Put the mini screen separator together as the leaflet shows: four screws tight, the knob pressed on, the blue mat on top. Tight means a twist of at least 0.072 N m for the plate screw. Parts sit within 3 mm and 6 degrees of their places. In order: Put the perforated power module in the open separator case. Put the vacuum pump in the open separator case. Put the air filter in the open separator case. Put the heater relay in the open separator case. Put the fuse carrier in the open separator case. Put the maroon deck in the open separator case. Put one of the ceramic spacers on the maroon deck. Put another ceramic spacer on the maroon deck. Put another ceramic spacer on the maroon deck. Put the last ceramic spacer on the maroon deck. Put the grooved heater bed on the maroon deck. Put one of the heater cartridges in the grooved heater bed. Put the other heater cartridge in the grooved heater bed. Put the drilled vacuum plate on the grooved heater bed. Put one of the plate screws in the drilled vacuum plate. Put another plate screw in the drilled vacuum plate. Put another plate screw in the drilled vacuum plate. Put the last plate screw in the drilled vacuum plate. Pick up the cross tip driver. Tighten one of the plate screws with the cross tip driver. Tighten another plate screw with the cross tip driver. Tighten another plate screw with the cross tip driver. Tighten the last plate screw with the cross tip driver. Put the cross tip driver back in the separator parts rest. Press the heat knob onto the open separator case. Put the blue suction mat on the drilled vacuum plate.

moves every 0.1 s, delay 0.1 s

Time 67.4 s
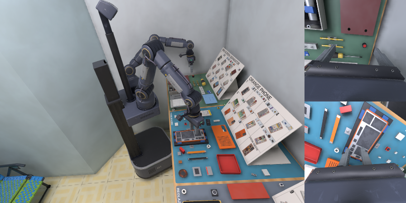C534 R523667397500600500451500587030e487554440 L565660590500600500506500600110e490579594

R457506467500496500500
R471513478499497500500
R484517488
R492517495
R497512499
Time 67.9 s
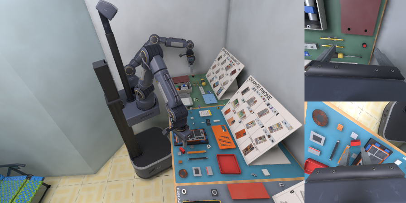C534 R507674385500600500447500585030e488557434 L565660590500600500506500600110e490579594

hold
hold
R499499501
hold
R499500501500500500518
R499501500
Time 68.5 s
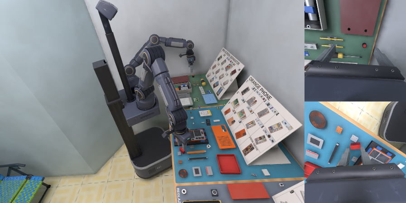C534 R507676385500600500447500585030e489558433 L565660590500600500506500600110e490579594

R499503500
R498505500
R498508501500499500500
R498510501
R498511501
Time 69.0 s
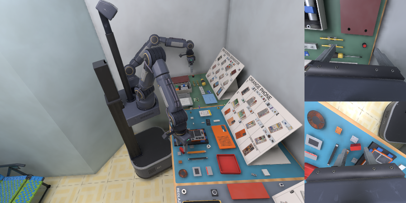C534 R507678385500600500447500585048e490559432 L565660590500600500506500600110e490579594

R499510500
R499508500
R499505500
R499502500
hold
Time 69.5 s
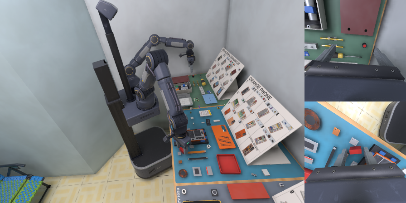C534 R506684385500600500446500584048e492562429 L565660590500600500506500600110e490579594

R499500501
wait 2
R499499500
R499499500500500499460
R499499500500500499460
R499499500500500500460
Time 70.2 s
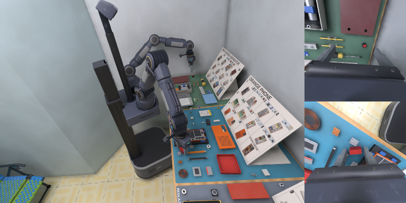C534 R506684385500600500446500584048e492562429 L565660590500600500506500600110e490579594

R499499501500500500460
hold
hold
R499499500
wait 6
R498499501
hold
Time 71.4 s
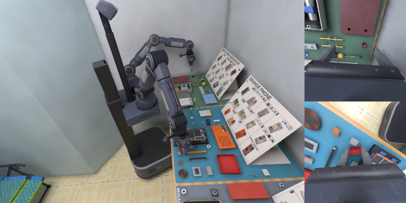C534 R506684385500600500446500584033e492562429 L565660590500600500506500600110e490579594

hold
hold
R499492501
R499483501
R499467500
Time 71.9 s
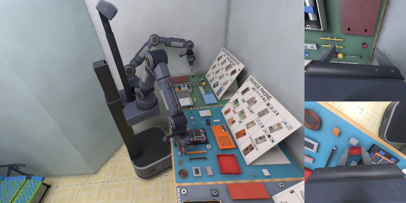C534 R506681385500600500446500584033e490560431 L565660590500600500506500600110e490579594

R499454501
R501449502
R503452506
R511466516501502501500
R520481527501504500500
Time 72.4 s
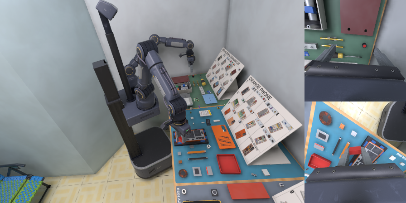C534 R508660387500600500447500585033e482552440 L565660590500600500506500600110e490579594

R529492539500504500500
R535495547500505500500
R539496552500505500500
R538497552501506500500
R535497554501506500500
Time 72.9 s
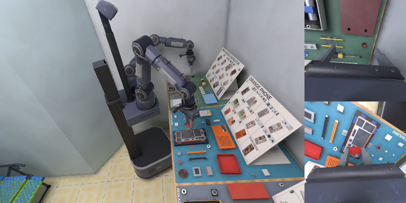C534 R527656411500600500455500589033e477548446 L565660590500600500506500600110e490579594

R530497555500506499500
R525497558500506499500
R519498562500507500500
R510499562501507500500
R504499563501507500500
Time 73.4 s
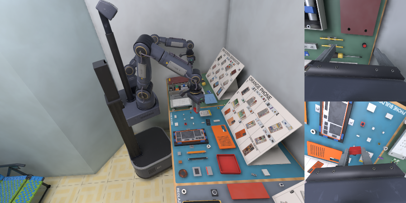C534 R540655441500600500465500594033e479548447 L565660590500600500506500600110e490579594

R498499564501507500500
R493499564500507500500
R488500565500507499500
R484500562501507500500
R481500561501507500500
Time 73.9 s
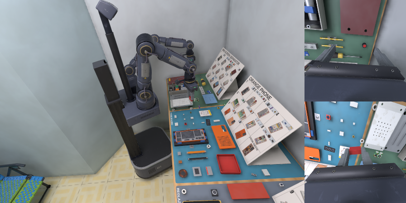C534 R538655470500600499476501597033e480547449 L565660590500600500506500600110e490579594

R479501561501506500500
R478501560501506500500
R477501561501507500500
R476501561500507500500
R476501560500507500500
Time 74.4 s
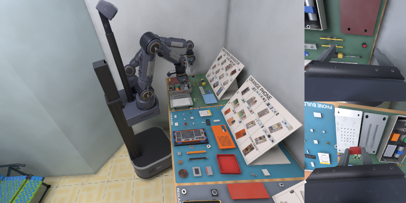C534 R527656505501600499488501599033e489548457 L565660590500600500506500600110e490579594

R477501560501506500500
R477501561501506500500
R477501560501507501500
R477501560501507501500
R478502556501506500500
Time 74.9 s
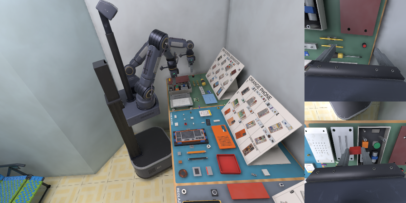C534 R516657536500600500500500600033e499550477 L565660590500600500506500600110e489579594

R480505551501505500500e510510543
R485515537501504500500e511512537
R492526521
R497538507
R498544501
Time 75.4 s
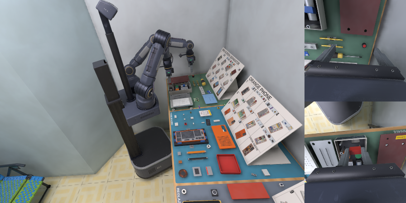C534 R510668553500600500505500600033e505556495 L565660590500600500506500600110e489579594

R499537499
R500524500
R500510499
R499503499
hold
